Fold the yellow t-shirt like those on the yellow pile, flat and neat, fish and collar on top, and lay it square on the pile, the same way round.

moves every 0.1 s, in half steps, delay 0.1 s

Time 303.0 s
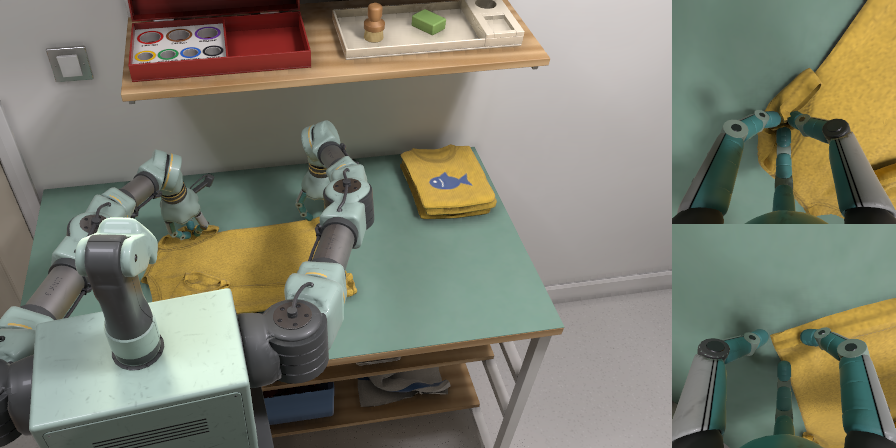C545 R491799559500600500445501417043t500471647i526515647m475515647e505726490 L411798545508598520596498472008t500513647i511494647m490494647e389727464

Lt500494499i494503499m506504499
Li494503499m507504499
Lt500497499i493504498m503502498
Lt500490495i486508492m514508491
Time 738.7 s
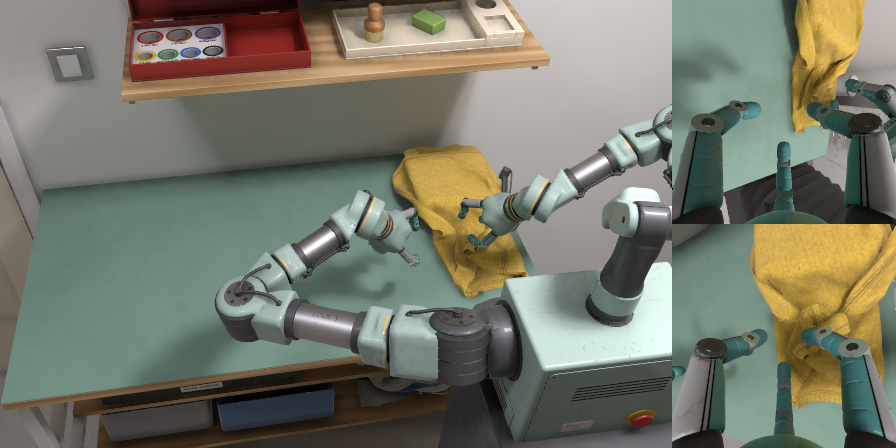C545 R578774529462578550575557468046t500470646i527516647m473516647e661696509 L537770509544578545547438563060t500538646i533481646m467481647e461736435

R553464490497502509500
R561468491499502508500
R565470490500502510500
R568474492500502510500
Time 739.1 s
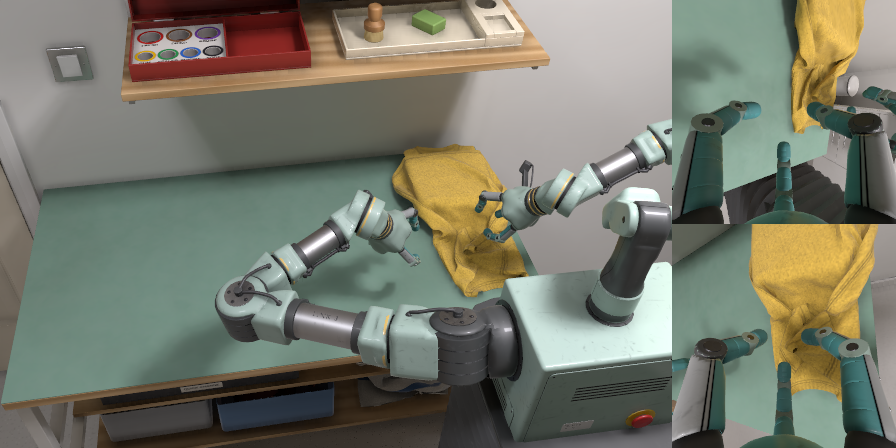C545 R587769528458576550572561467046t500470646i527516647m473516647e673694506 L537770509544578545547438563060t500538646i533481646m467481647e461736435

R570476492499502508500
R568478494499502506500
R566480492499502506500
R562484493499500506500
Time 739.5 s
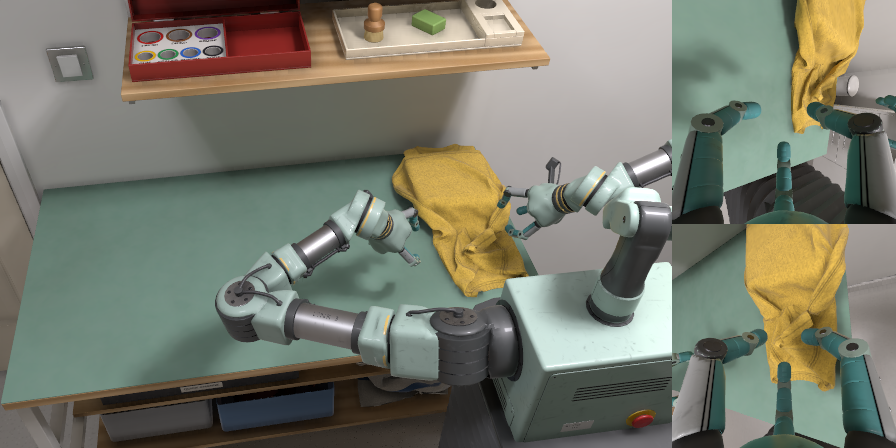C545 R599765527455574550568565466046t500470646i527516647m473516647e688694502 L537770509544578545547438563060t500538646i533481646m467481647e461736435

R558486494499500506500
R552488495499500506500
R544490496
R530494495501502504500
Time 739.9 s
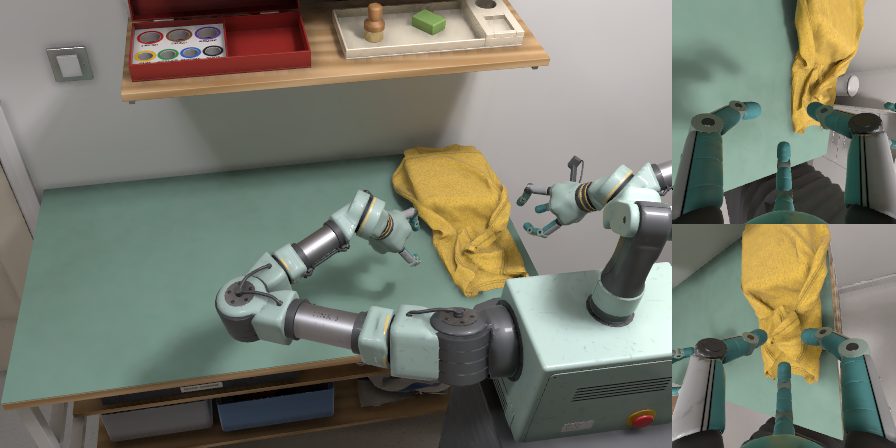C545 R608763526452573549566567465046t500470646i527516647m473516647e701695495 L537770509544578545547438563060t500538646i533481646m467481647e461736435

hold
hold
hold
hold
hold
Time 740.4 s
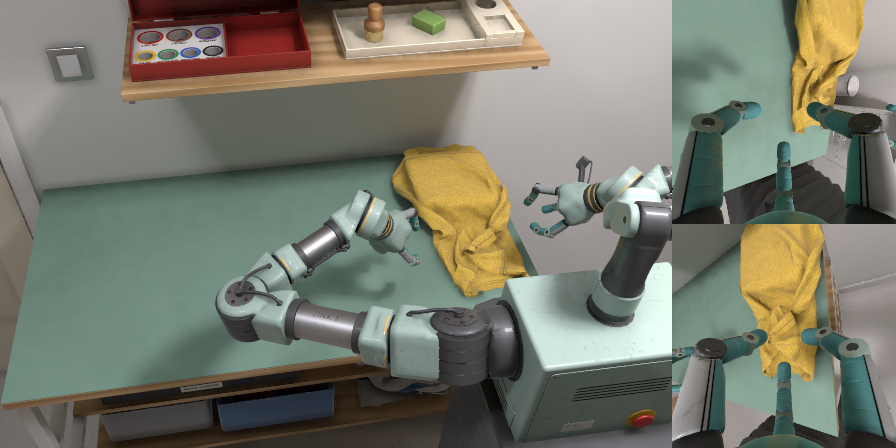C545 R611762525452572550565568465046t500470646i527516647m473516647e705696493 L537770509544578545547438563060t500538646i533481646m467481647e461736435

R498500500502498498500
R494504501506494497500
R489508504511492496500
R485510505513490496500
R483512507517488495500
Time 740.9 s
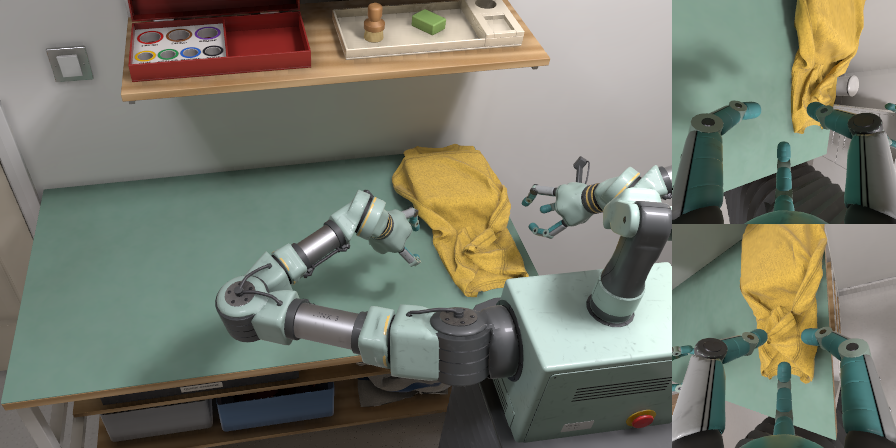C545 R610763526452572550566568468046t500470646i527516647m473516647e704697494 L537770509544578545547438563060t500538646i533481646m467481647e461736435

R481514507519486493500
R479518510521484492500
R477518510521484492500
R477518510523484492500
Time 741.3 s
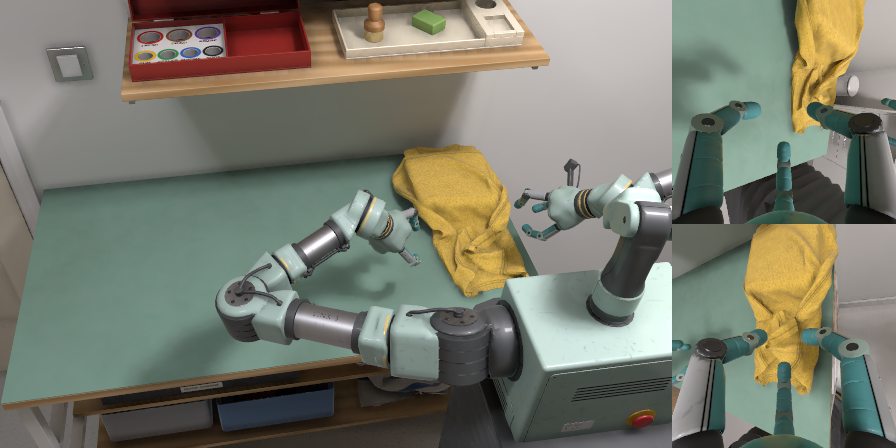C545 R606766528450568554571568481046t500470646i527516647m473516647e701700497 L537770509544578545547438563060t500538646i533481646m467481647e461736435

R477518508523484492500
R479518508523486492500
R479518508521486490500
R481516507519488493500
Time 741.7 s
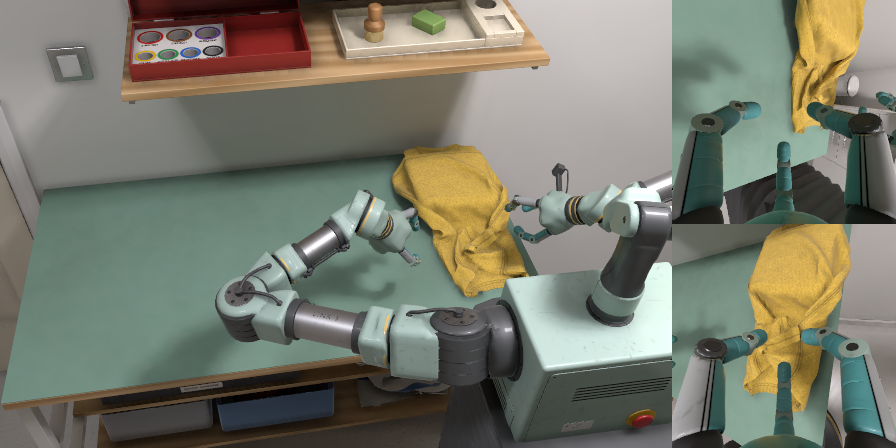C545 R602769530448563558576565497046t500470646i527516647m473516647e697705500 L537770509544578545547438563060t500538646i533481646m467481647e461736435

R483512507517488493500
R485510505515490493500
R489508504511492494500
R494504501508496497500
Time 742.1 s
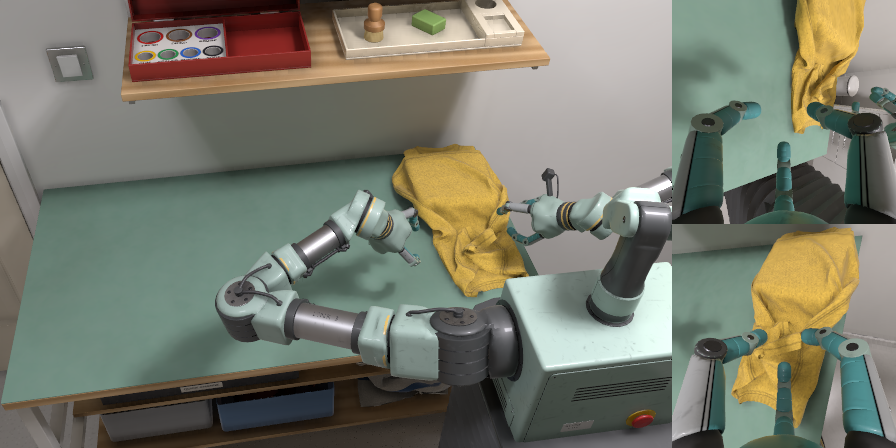C545 R599772532447559561579561509046t500470646i527516647m473516647e694709503 L537770509544578545547438563060t500538646i533481646m467481647e461736435

hold
hold
hold
R502506498 Lt500505500i505498500m495498500
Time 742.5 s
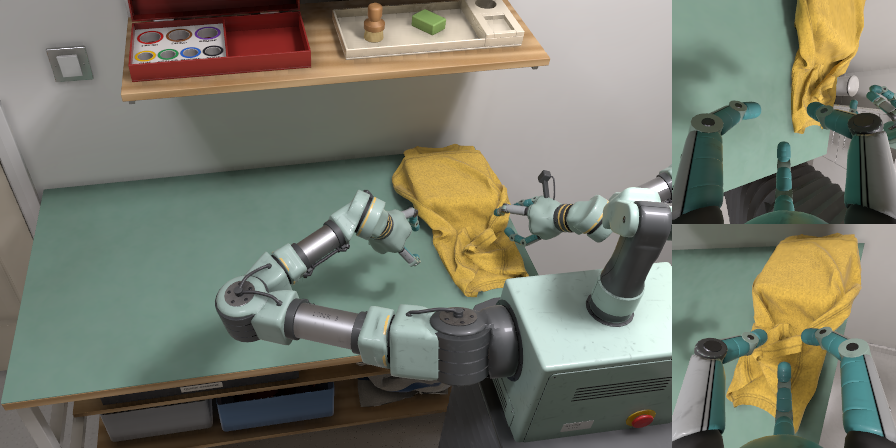C545 R598773532447558561580559513046t500470646i527516647m473516647e693710504 L537770509544578545547438563060t500538646i533481646m467481647e461736435

R502514500
R502526500 Li504498500m496498500
R500530500
R500536498
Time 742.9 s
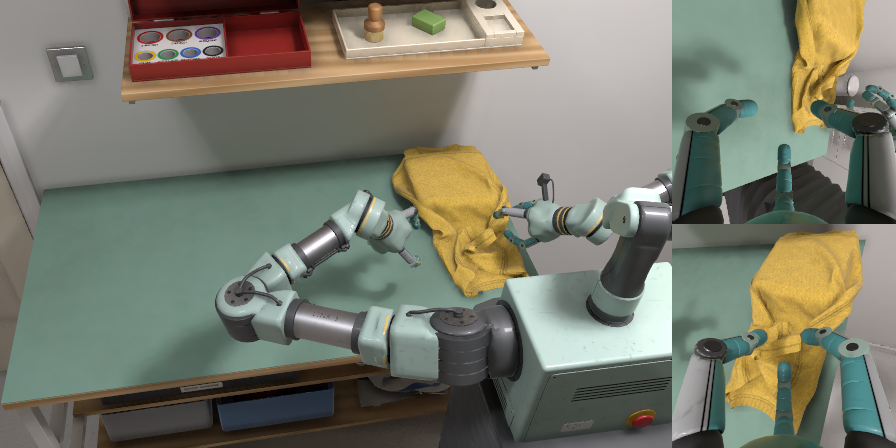C545 R598776532447558561579559513046t500470646i527516647m473516647e693712504 L537770509544578545547438563069t500542646i537479646m463479647e461736435

R497538496
R497540496500502502500
R498538498
R496534503
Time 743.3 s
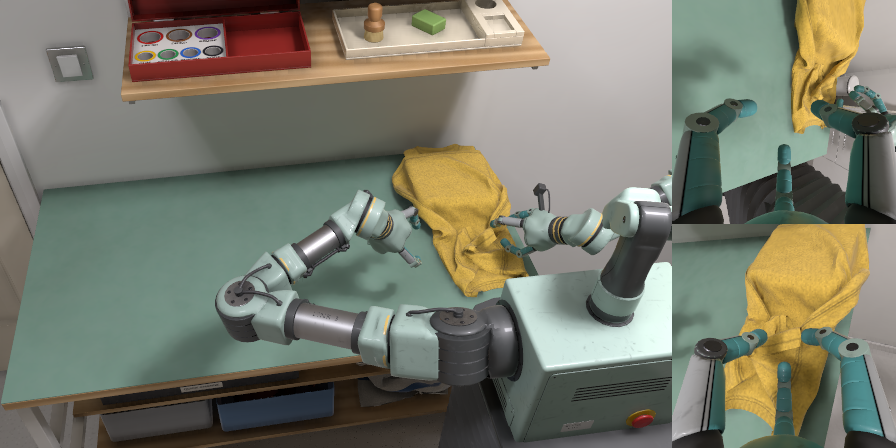C545 R597783532447558562579560512046t500470646i527516647m473516647e691718505 L537770509544578545547438563070t500543646i537479646m463479647e461736435

R493530505
R489526508
R489518508
R489510508
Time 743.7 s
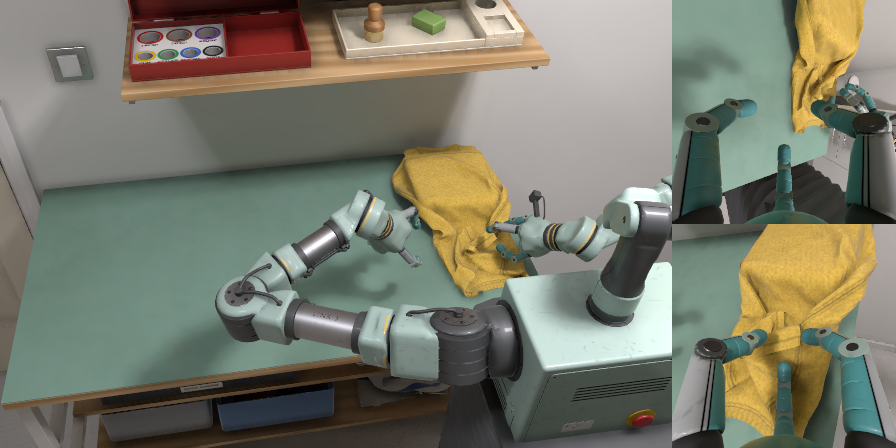C545 R596788533447558562579560512046t500470646i527516647m473516647e690723506 L537770509544578545547438563070t500543646i537479646m463479647e461736435

R491502508
R492498510
R490496510
R486496513
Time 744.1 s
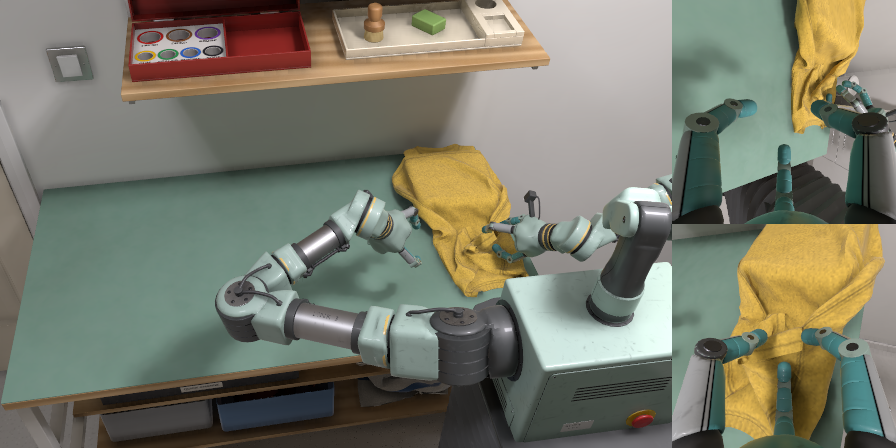C545 R594790535447558562579560512046t500470646i527516647m473516647e688725507 L537770509544578545547438563070t500543646i537479646m463479647e461736435

R484496513 L502496500
R482496515 L501492504502502500500
R483496517 L500486510504502501500
R481496520 L499478518509502503500
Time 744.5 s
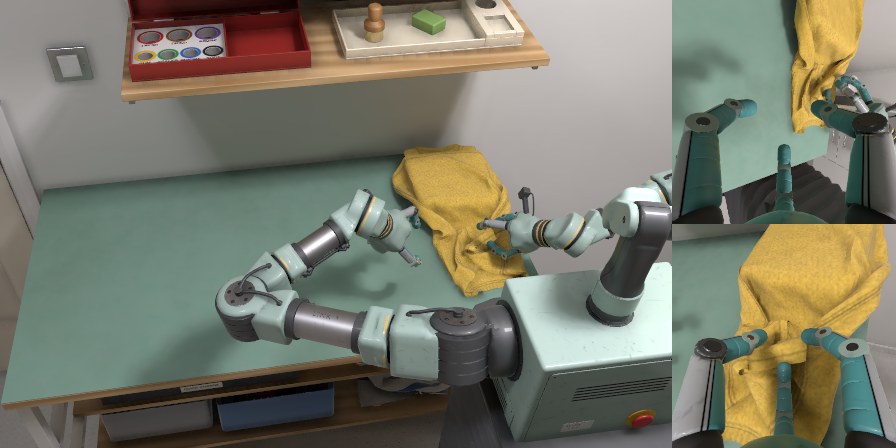C545 R591789538447558562579560512046t500470646i527516647m473516647e685724508 L537770509544578545547437562070t500543646i537479646m463479647e461736435

R479496520 L500474522509502503500
R476494523 L501470526511504502500
R474492525 L501468530513504504500
R472490525 L502466534515504505500
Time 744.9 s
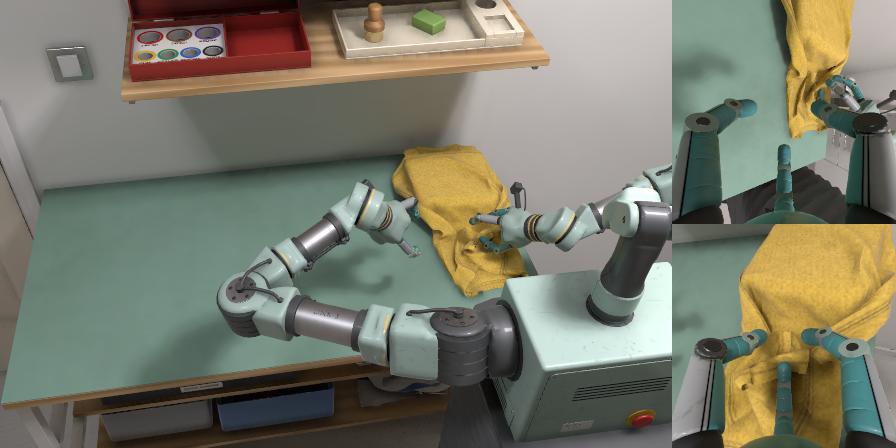C545 R587789542447558562579560512046t500470646i527516647m473516647e681723509 L536766513544576549549435558070t500543646i537479646m463479647e461735437

R474488525 L502464536515504505500
R476484523 L503464540515506505500
R479478520 L504466544515506505500
R482468515 L504470546517506505500e514492530
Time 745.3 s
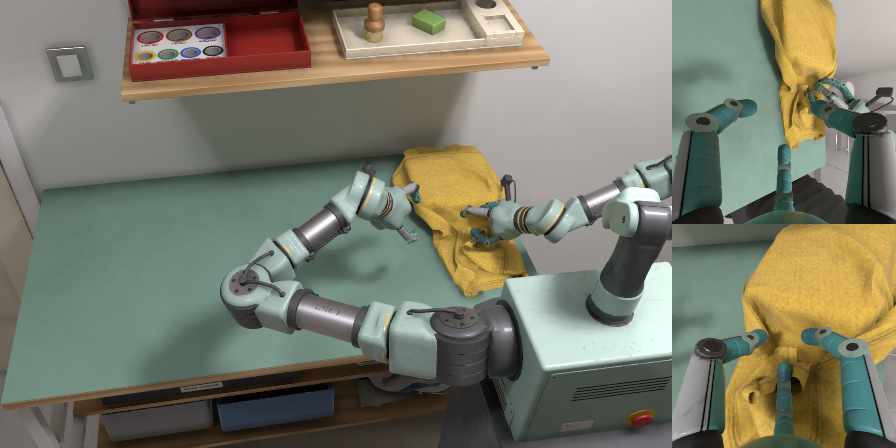C545 R582787547447558562579560512046t500470646i527516647m473516647e676721510 L536760520543573554552431551070t500543646i537479646m463479647e462734441

R486458511 L505472548518504507500
R490448510 L507476548519504507500
R494444511 L508482547519504507500
R501444516 L509488549519506507500
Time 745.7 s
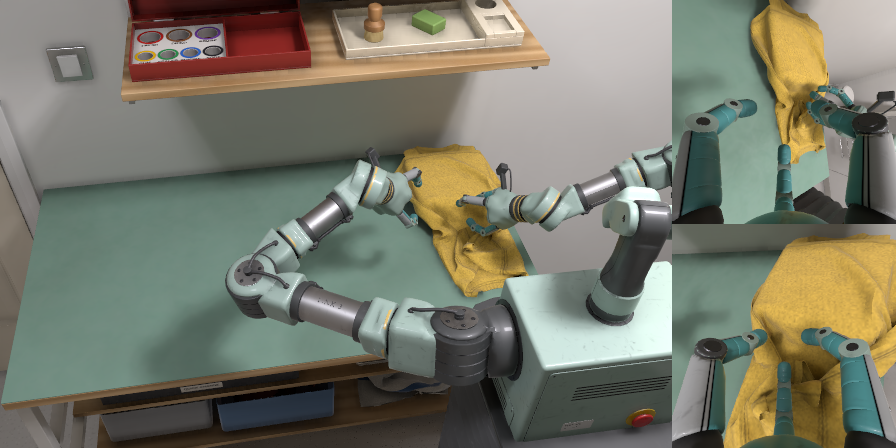C545 R579781549447558562579560512046t500470646i527516647m473516647e673715511 L537756529542568560556429542070t500543646i537479646m463479647e464733445

R511446518500502502500 L511492551520506509500
R522448522499502504500 L513494552518504509500
R533448527499504506500 L517494552518504509500
R542450529497506507500 L521494551518504509500
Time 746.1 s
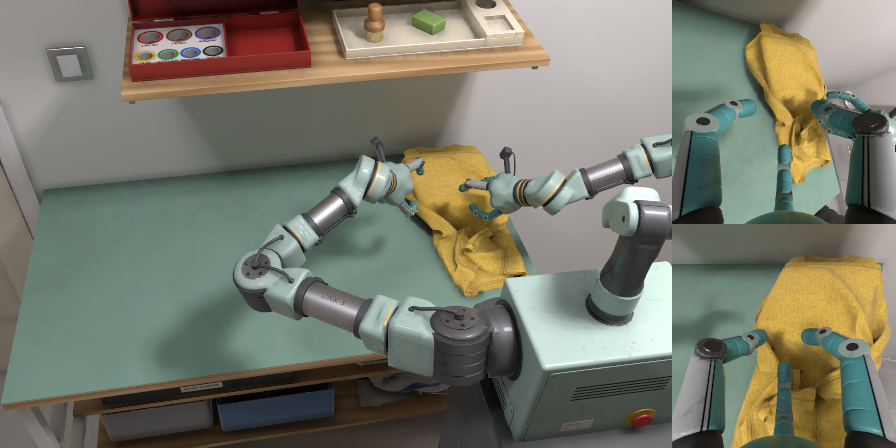C545 R581772553447557562578561511046t500470646i527516647m473516647e675707510 L538755539541563566561427532070t500543646i537479646m463479647e467735450

R550452530497506509500 L523494549518504509500
R554454531497508509500 L523496547518502509500
R559454532497508509500e553486478 L522496545516502509500
R561458532497508509500e549486477 L524496542516502509500
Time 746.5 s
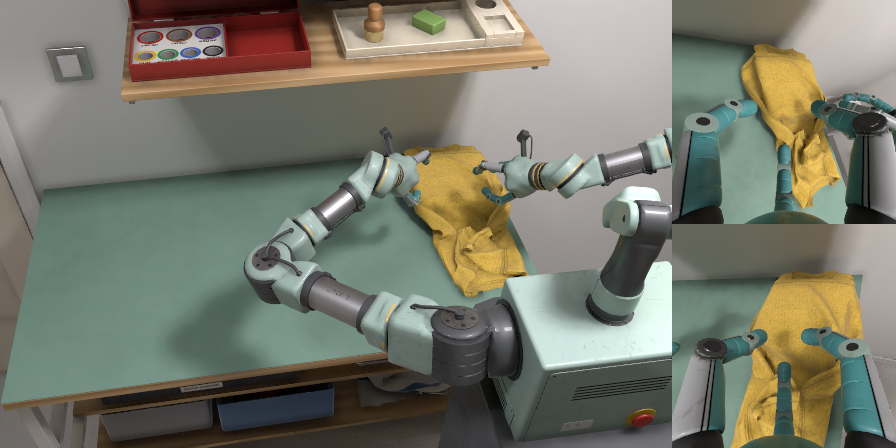C545 R589764558446556564576565507046t500470646i527516647m473516647e682702506 L542754548539558571565428523070t500543646i537479646m463479647e471737456

R561460532496508511500e547490477 L524496540514502508500
R558464528498506511500 L521498537514502508500
R554466527497506509500 L520496533511500506500
R549472524497506507500 L517498525511500504500
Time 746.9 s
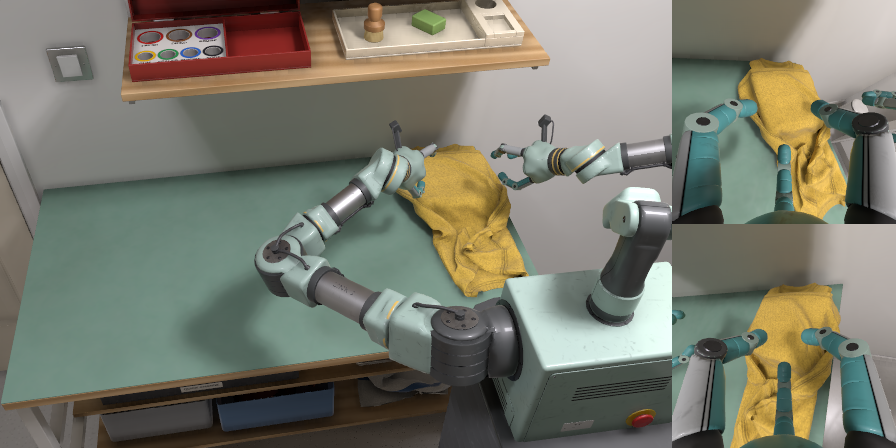C545 R599757564446554565572569503046t500470646i527516647m473516647e691700502 L545754555538554575569430516070t500543646i537479646m463479647e475738462

R542476519497506507500 L514498520509500504500
R526484512 L508498513
hold
hold
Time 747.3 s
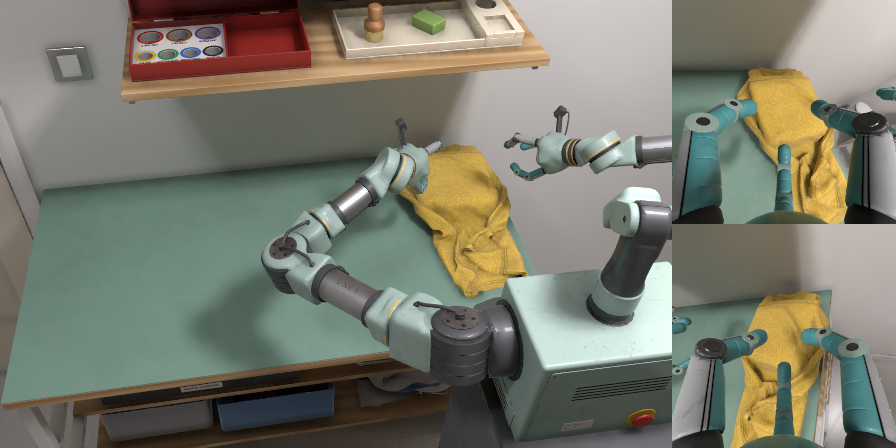C545 R606754567446553566570572500046t500470646i527516647m473516647e696698499 L548754559536552577571431513070t500543646i537479646m463479647e478739465

hold
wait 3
R499498496 L497496496
hold
hold
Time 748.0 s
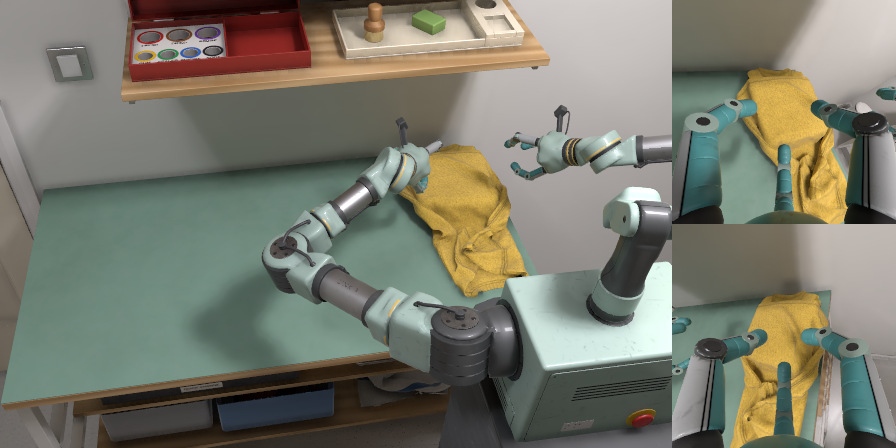C545 R606754568446553566570572500046t500470646i527516647m473516647e696698499 L548754559536552577571431513070t500543646i537479646m463479647e478739465

hold
L502498498
hold
Rt500495500i503502500m496502500 Lt500496500i496502500m504502500
R503500504t500492500i506503500m494503500 L496502503500500498500i495502499m505502499
R504504511498502502500 L494504509499498496500t500488497i484509496m516509496
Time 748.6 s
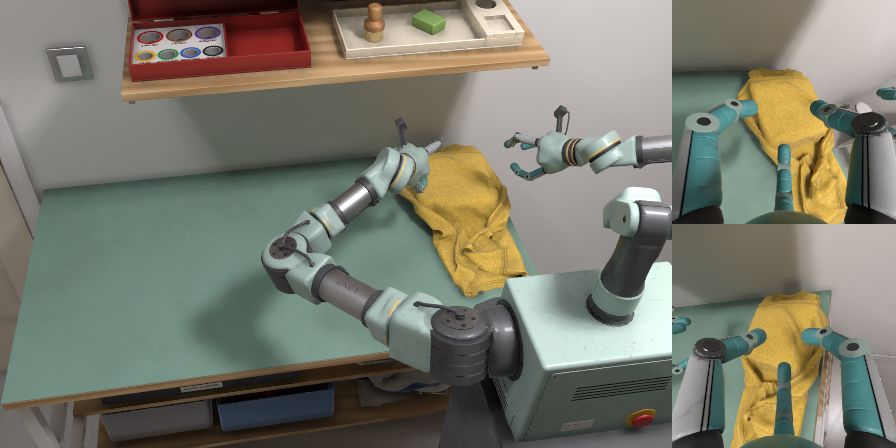C545 R606754567446553566570572500050t500467646i528516647m472517647e696698499 L547754559536552577571431513066t500541646i536480646m464480647e478739465

R507510519 L487510517497498494500t500497500i497502500m504502500
R508514523497502505500 L485512521497496494500t500489498i488507497m512507497
R509516529497502505500 L482516526497496492500t500504502i506497502m494497502
R510518533495504507500 L481518528497494492500
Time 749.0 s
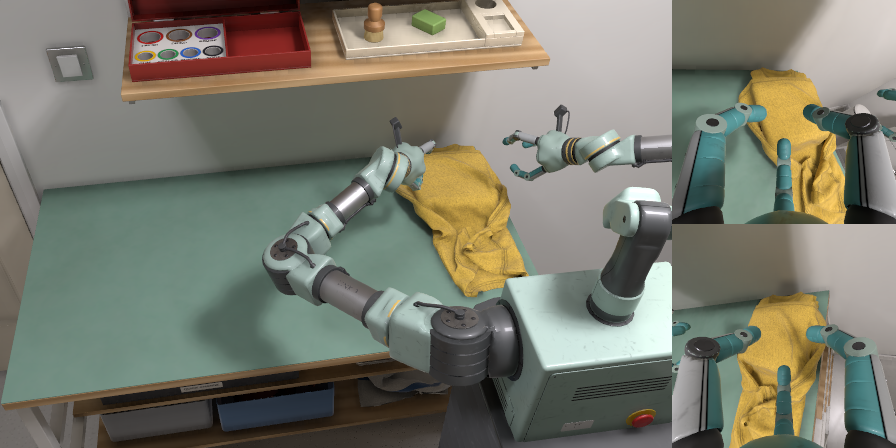C545 R607756571446553566568573498059t500462646i533519647m468519647e696699499 L545756562537552577569429515043t500531645i525486644m475486644e478740465

R511518537495504507500 L477520531496494491500m492495502
R513520538495504507500 L475520533496494491500
R513522540495504507500 L474522535496494489500
R516522542495504507500 L472524538496494489500
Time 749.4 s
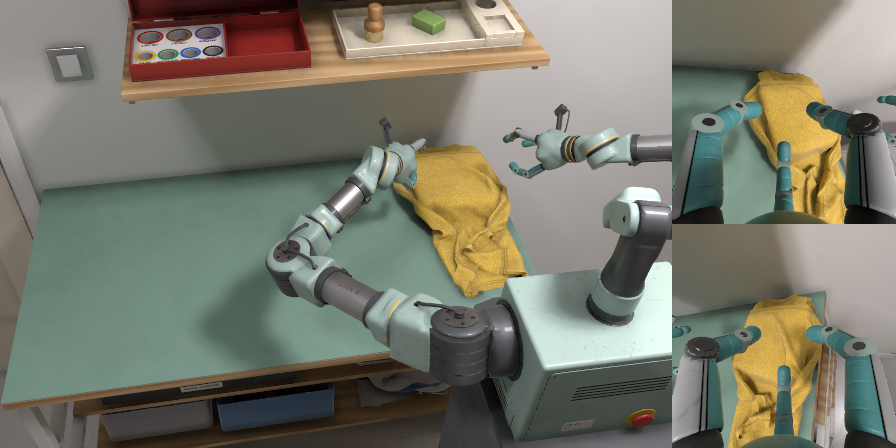C545 R609760578445553565565575494060t500462646i533519647m468519647e694701501 L541760568537552577564426519059t500538647i532482646m468481646e480743466

R514524544495504507500 L472524538496494489500
R514524544495504507500 L472524538496494489500
R514524544495504507500 L472524538496494489500
R516524544495504507500 L472526538496494489500
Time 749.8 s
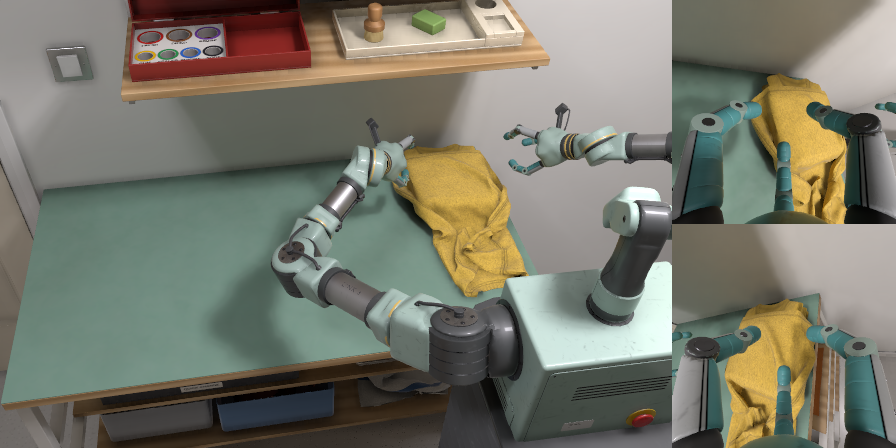C545 R611764586444552565562578490060t500462646i533519647m468519647e691704503 L536765575538551577558422524059t500538647i533482646m468481646e482745467

R514524542495504507500 L472524538496494491500
R513524540495504507500 L476522535496494491500
R513522538495504507500 L475520533496494491500
R513520536495504507500 L477520531496494491500
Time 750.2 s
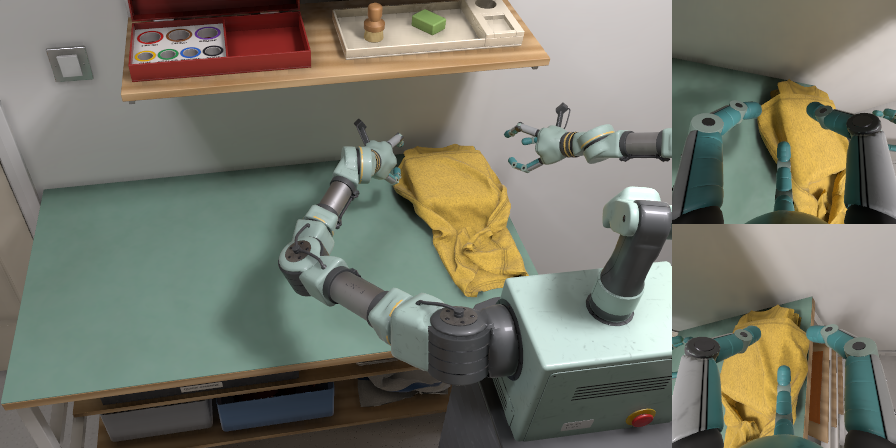C545 R613769594444552564558580486060t500462646i533519647m468519647e686705506 L532769582539551577552419528059t500538647i533482646m468481646e485747470

R512516532495504505500 L480518526497494492500
R509514527497504505500 L482514524497496492500
R508510523 L485512519497496494500
R507510517498502502500 L487508517497496494500
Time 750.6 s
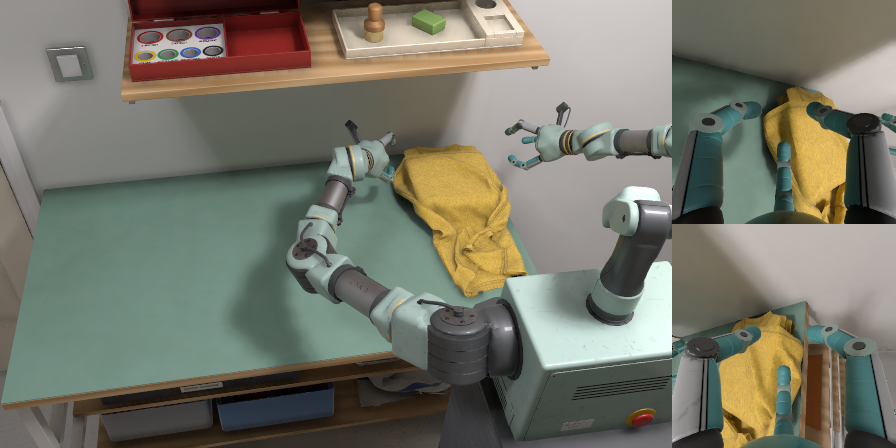C545 R615772600443552564555582483060t500462646i533519647m468519647e680706508 L528773587539551576547417531059t500538647i533482646m468481646e489749472

R506506509498502502500
hold
hold
hold
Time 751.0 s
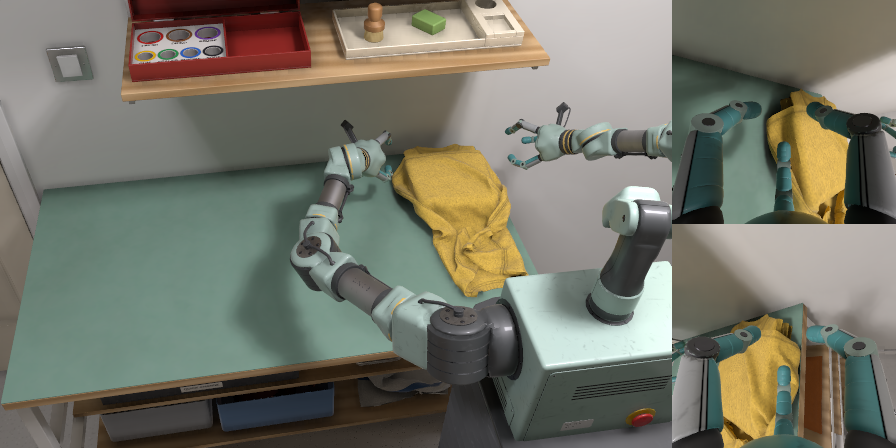C545 R616774602443552564554582482060t500462646i533519647m468519647e677707509 L527774589539551576545417533059t500538647i533482646m468481646e491749474

hold
R500502498502498498500t500504500i496498500m504498500 L500500498500502502500t500495500i497502500m503502500
R500506498503496493500t500510500i495498500m504497500 L500504500501504504500t500487500i490506500m510506500
R500510498506492491500t500505500i495498500m504497500 L502508500501506506500i490506500m510506500
R500512498508492488500t500505500i495497500m504497500 L502510500501506508500t500496499i495502499m505503499
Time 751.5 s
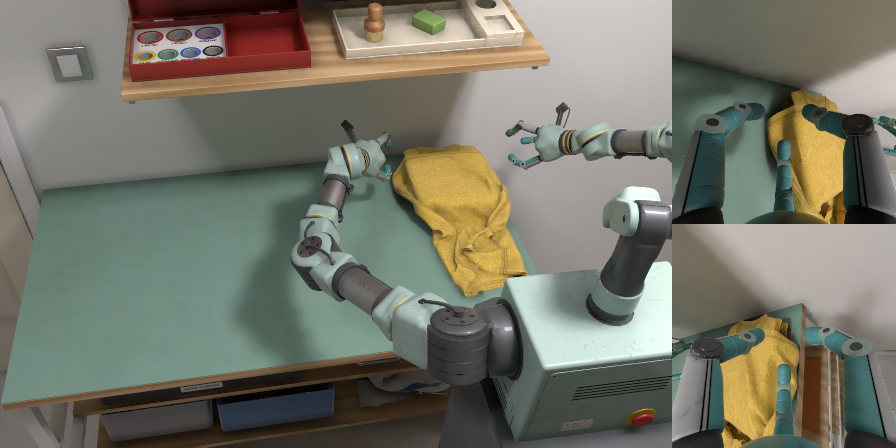C545 R616775602443552564556581483050t500468646i529517647m471517647e677708509 L526775589540552576546417532045t500529647i527485647m473484647e491749474

R500514498508490488500t500503500i496497500m504498500 L502512500501506508500t500488495i485508494m515509494
R500516498510488488500t500504499i496497499m505498499 L502514502501508508500t500497499i497501499m503502499
R498518498510486486500t500511497i487493495m513493495 L505516503502508510500t500491498i491506497m509505497
R498520498511486484500t500502500i496498499m503498499e485528509 L505518503500510512500t500505502i505497503m495497503
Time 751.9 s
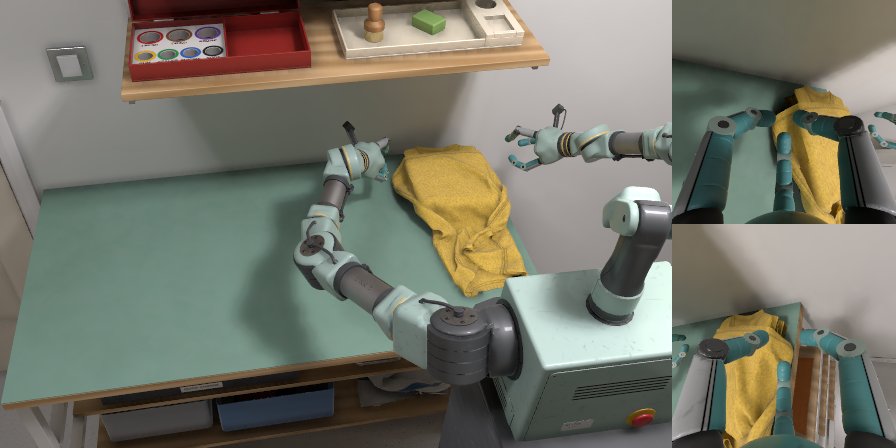C545 R616777602443553563563578491039t500473646i524514646m476514646e676709510 L527778590540553575551419529024t500520645i517490644m483490644e492749475

R496520501511486484500t500497501i502502501m498501501 L505518503500510512500t500505502
R498522500513486483500 L502518502500512512500
R498524500513484483500t500497501 L504520501502512512500
R496522501513484481500i502501501 L504522501502512512500
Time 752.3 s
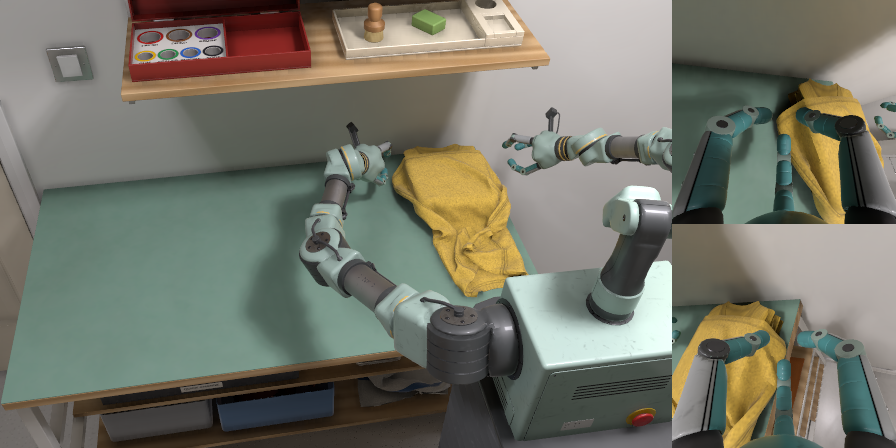C545 R615782603443554561570571502038t500472646i523514646m477513646e674713510 L527781591541556572559423526033t500524646i521488646m479488646e495749477

R496522499511484482500 L505522503502512512500
R494522499513484483500e479530506 L507522503502512512500
R494522499513484483500e487538504 L507520503502512512500
R494524499511484484500 L507520503502510512500
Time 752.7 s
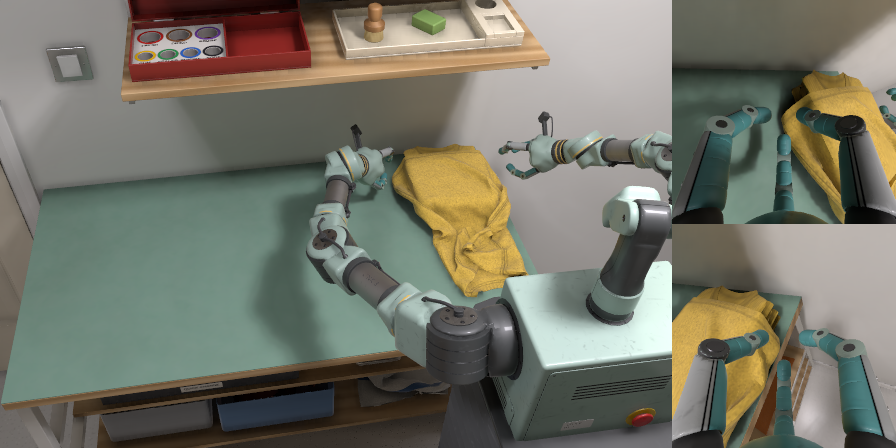C545 R614786604443556560577563515040t500472647i524514647m476514646e672716511 L528786592543558570566427520034t500525647i522487646m479488646e499749479

R494520499511486484500 L509516503500510510500
R491518497512486486500 L509516503502510510500
R489518498510488486500 L508516501501510508500
R492516499510488488500 L508516501501510508500
